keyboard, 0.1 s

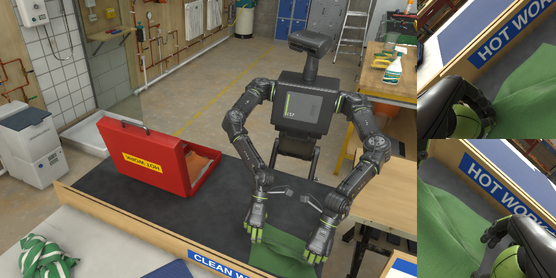R 201 950 753, 4 100 -3, -35 -1 -94, 45, tips 15 17 124, 24 77 126, 6 77 125, -10 40 66, -21 39 59. L 364 938 646, -3 100 2, 57 0 82, 0, tips 16 -41 124, 21 -52 124, 4 -53 123, -10 -40 66, -21 -39 59. Base. Camera 996, 0 56 83, 100 -1 0

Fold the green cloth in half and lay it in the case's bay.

L> a2 f5 s3
